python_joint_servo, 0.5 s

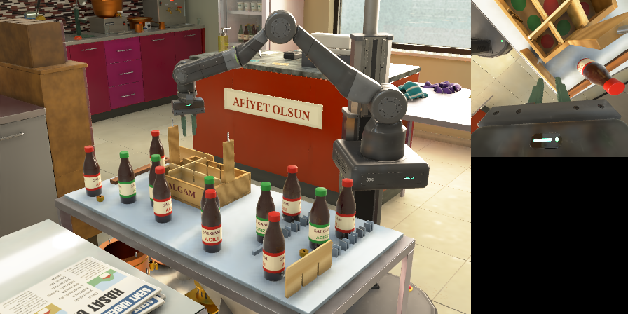R joints 98 61 46 0 73 -111, -99 -667 171, 0 1 -100, 22 -98 -1, 24. Torso joints 499. Base. Camera 1703 -574 724, -94 4 -34, 5 100 -2
arm.servo_j([1.708, 1.067, 0.807, -0.001, 1.273, -1.930])
arm.gripper.move(0.024)
torso.move(0.499)
base.move(0.000, 0.000, 0.000)

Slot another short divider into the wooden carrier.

arm.servo_j([1.757, 1.127, 0.700, 0.002, 1.315, -2.348])
